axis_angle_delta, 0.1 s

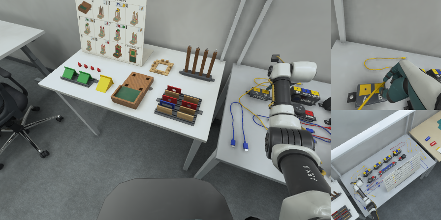R 622 -554 849, 16 13 -98, 62 -78 0, 8, tips 15 30 124, 15 62 126, 7 44 74, -10 40 66, -21 38 60. Base. Head -1 51. Camera 99 -6 1395, 57 0 -82, -1 -100 0

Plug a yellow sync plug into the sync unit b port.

position: 0.1 0.0 0.0; gripper: 0.2; thumb: 0.0 0.3 0.0; index: 0.1 -0.6 0.0; middle: 0.0 0.0 0.0; ring: 0.0 0.0 0.0; little: 0.0 0.0 -0.1
base: 0.0 0.0 0.0
